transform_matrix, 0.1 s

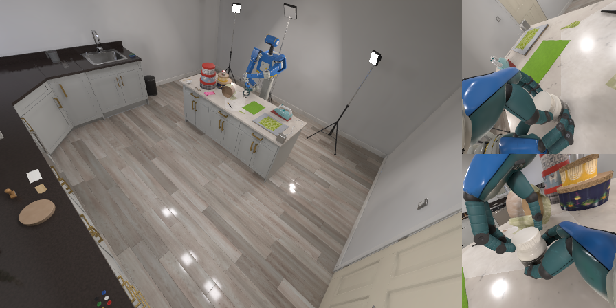R 540 30 43, 81 31 -50, 36 -93 -1, 55, tips 15 13 124, 20 82 125, 4 83 125. L 549 31 101, 0 0 -100, -28 -96 0, 47, tips 14 -14 125, 20 -75 125, 4 -76 126. Base. Camera 2855 1558 1527, -57 -40 -72, -67 74 12
right matrix: 0.472 0.358 0.805 0.540 0.175 -0.934 0.313 0.030 0.864 -0.006 -0.504 0.043; gripper: 0.055; thumb: 0.015 0.013 0.124; index: 0.020 0.082 0.125; middle: 0.004 0.083 0.125
left matrix: 0.960 -0.281 0.003 0.549 -0.281 -0.960 0.001 0.031 0.003 -0.002 -1.000 0.101; gripper: 0.047; thumb: 0.014 -0.014 0.125; index: 0.020 -0.075 0.125; middle: 0.004 -0.076 0.126
base: 0.000 0.000 0.000

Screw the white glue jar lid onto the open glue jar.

right matrix: 0.471 0.359 0.806 0.539 0.176 -0.933 0.313 0.030 0.865 -0.006 -0.503 0.044; gripper: 0.040; thumb: 0.019 0.057 0.110; index: 0.020 0.052 0.118; middle: 0.004 0.066 0.122
left matrix: 0.801 -0.598 0.007 0.548 -0.598 -0.801 0.002 0.030 0.004 -0.006 -1.000 0.100; gripper: 0.032; thumb: 0.017 -0.051 0.114; index: 0.020 -0.051 0.118; middle: 0.005 -0.062 0.121
